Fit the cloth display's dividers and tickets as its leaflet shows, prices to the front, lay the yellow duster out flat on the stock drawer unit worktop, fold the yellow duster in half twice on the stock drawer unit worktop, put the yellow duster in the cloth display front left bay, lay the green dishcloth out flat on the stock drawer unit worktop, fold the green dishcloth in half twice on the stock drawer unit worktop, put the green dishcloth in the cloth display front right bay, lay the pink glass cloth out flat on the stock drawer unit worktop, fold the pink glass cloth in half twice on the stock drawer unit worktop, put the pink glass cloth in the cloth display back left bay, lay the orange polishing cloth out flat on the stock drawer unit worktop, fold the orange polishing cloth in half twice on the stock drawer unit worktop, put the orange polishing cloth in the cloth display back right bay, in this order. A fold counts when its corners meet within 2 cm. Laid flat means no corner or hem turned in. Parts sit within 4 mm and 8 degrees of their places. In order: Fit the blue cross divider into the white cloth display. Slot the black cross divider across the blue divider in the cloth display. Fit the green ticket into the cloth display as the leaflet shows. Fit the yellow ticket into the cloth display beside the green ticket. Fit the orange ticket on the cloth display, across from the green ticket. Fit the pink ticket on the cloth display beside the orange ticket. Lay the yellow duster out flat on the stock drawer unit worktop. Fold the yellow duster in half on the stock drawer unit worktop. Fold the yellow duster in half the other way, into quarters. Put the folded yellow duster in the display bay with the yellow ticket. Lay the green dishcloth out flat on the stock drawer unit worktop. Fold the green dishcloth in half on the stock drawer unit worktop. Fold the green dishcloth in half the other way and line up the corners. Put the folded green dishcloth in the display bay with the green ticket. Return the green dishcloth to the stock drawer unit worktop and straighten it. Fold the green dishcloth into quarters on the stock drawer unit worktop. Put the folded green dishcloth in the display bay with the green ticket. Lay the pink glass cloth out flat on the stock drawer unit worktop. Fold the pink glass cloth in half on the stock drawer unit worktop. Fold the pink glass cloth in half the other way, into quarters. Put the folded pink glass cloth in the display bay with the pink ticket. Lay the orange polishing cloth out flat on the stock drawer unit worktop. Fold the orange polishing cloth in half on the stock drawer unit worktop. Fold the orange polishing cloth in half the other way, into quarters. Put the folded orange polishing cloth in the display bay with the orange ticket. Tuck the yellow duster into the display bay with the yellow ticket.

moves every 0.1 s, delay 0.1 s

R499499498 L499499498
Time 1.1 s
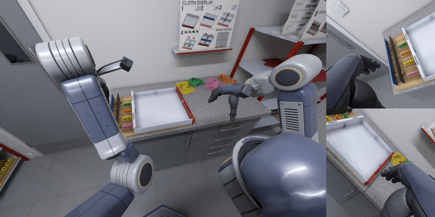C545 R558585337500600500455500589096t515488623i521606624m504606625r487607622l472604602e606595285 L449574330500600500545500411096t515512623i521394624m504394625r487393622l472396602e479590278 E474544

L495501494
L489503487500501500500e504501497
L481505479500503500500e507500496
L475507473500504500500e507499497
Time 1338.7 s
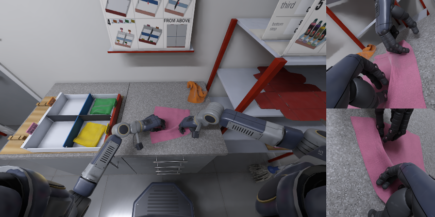C552 R535653324520597486421525556050t515515624i524579626m506579625r490541566l478539559e613586280 L497654334538590522423544454007t515464624i523442625m506442625r490460566l479461560e424630243 E500552

R499500490
R499500490
R499500489 Lt500507501
R499500489
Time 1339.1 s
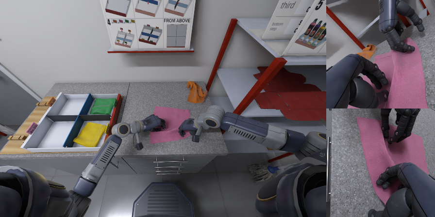C552 R535653320520597486421525556050t515515624i524579626m506579625r490541566l478539559e614587278 L497654334538590522423544454008t515465624i523442625m506442625r490460566l479461560e424630243 E500552

R498500490
R497500490
R497500490 Lt500506502
R497500489
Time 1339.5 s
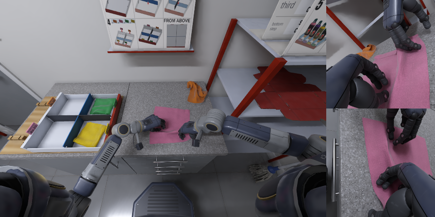C552 R534653315520597486421525556050t515515624i524579626m506579625r490541566l478539559e615587276 L497654334538590523423544454008t515465624i523442625m506442625r490460566l479461560e424630243 E500552

R498500490
R500500491
R503501492i500500499 Lt500506501
R506500494
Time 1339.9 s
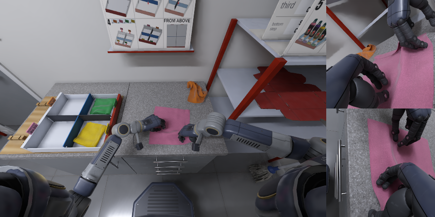C552 R534653311520597486421525556050t515515624i524579625m506579625r490541566l478539559e616588274 L497654334538590523423544454008t515465624i523442625m506442625r490460566l479461560e424630243 E500552

R508500494
R508500494
R508500494i500500501
R508500495
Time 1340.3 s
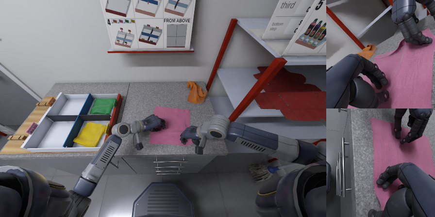C552 R537653309520597486421525556050t515515624i524579625m506579625r490541566l478539559e618586269 L497654334538590523423544454008t515465624i523442625m506442625r490460566l479461560e424630243 E500552

R508500495
R509501494
R509501494 Lt500505502
R510501495
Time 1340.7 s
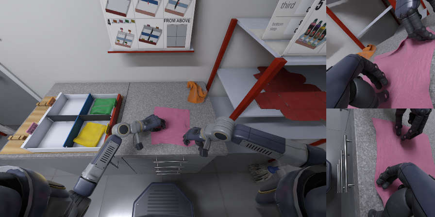C552 R541653307520597486421524556051t515515624i524582626m506579625r490541566l478539559e621585265 L497654334538590523423544454007t515464624i523442625m506442625r490460566l479461560e424630243 E500552

R510501495i499496500
R510501495 Lt499506502
R509501495i499495500
R508501496 Lt498507501
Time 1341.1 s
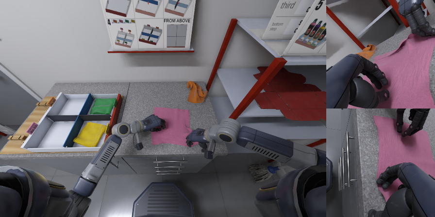C552 R545653306520597486421524556051t515515624i523581626m506579625r490541566l478539559e622583261 L497654334538590522423544454007t516464625i523442625m506442625r490460566l479461560e424630244 E500552

R505500497i500496499
Ri500499500
R500500499i501502500
hold
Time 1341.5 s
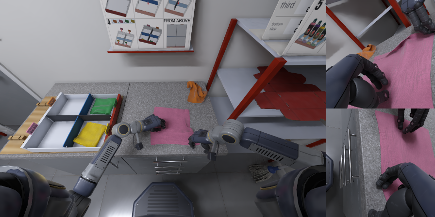C552 R546653305520597485421525556049t515515624i524579625m506579625r490541566l478539559e623582260 L497654334538590522423544454007t515464624i523442625m506442625r490460566l479461560e424630244 E500552

hold
R500495499 Lt498507501
R500489498500499500500
R500483498500498500500
R499480498500498500500
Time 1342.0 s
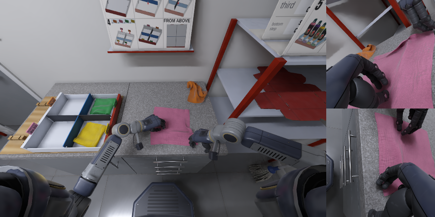C552 R547649304520597486420525555050t515515624i524579625m506579625r490541566l478539559e624580260 L497654334538590522423544454008t515465624i523442625m506442625r490460566l479461560e424630244 E500552

R496483503500497500500
R494488508500496500500
R492493514500496500500 L499501500
R491496517500496499500
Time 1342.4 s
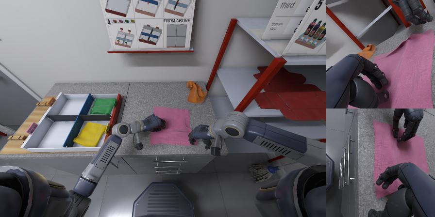C552 R544643308521597487417525551050t515515624i524579625m506579625r490541566l478539559e623577265 L497654334538590522423544454008t515465624i523442625m506442625r490460566l479461560e424630244 E500552

R490497518499495499500 L498502500
R489497518499495499500
R489497518500495499500 Lt498505502
R490497518500495499500
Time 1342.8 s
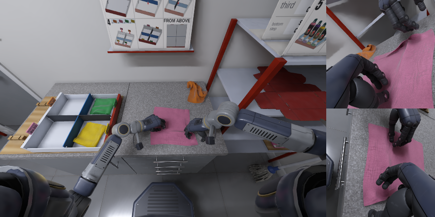C552 R541642315523596487415526545050t515515624i524579625m506579625r490541566l478539559e620577273 L497654334538590522423544454008t515465624i523442625m506442625r490460566l479461560e424630244 E500552

R490496519500495499500e489495523 L499502499
R490497519500495499500e489495522 Lt498506501
R492502519500495499500e489499519
R494506519500495499500
